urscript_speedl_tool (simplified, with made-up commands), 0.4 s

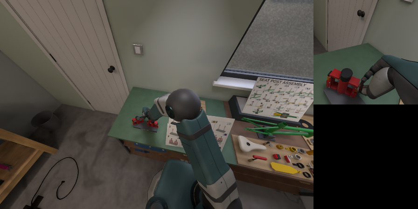R -112 738 449, -32 95 -4, -13 -1 99, 2, tips 15 34 124, 16 58 125, 7 45 62. Base. Head 25 52. Camera 858, 0 79 62, 100 0 0

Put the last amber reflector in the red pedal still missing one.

speedl(in_tool([-0.007, -0.003, 0.021, 0.01, -0.02, -0.02]), a=5)
rq_move(254)
set_thumb([0.000, 0.000, 0.000])
set_index([0.000, 0.000, 0.000])
set_middle([0.000, 0.000, 0.000])
set_base([0.000, 0.000, 0.000])
set_head([0.00, 0.00])
